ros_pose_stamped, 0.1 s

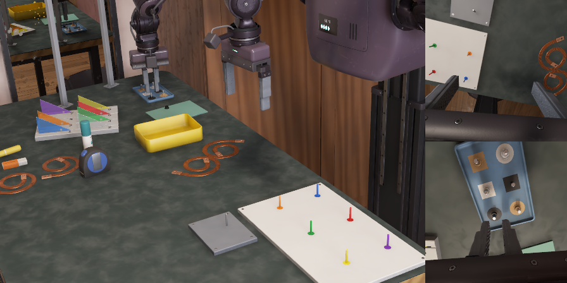R 238 -702 42, 0 0 -100, -94 34 0, 18. L 374 -35 248, 0 0 -100, 0 -100 0, 110. Base. Camera 1212 1092 811, -50 -75 -43, -82 57 -6
right_pose: {position: {x: 0.2377, y: -0.7025, z: 0.0418}, orientation: {x: -0.577, y: 0.817, z: -0.001, w: 0.001}}
right_gripper: {position: 0.0178}
left_pose: {position: {x: 0.3739, y: -0.0348, z: 0.2479}, orientation: {x: -1.000, y: 0.000, z: 0.001, w: 0.002}}
left_gripper: {position: 0.1100}
base: {forward: 0.0000, left: 0.0000, turn_left: 0.000}

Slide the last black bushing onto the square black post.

right_pose: {position: {x: 0.2401, y: -0.6662, z: 0.0548}, orientation: {x: -0.584, y: 0.812, z: 0.000, w: 0.001}}
left_pose: {position: {x: 0.3738, y: -0.0341, z: 0.2480}, orientation: {x: -1.000, y: 0.000, z: 0.001, w: 0.001}}
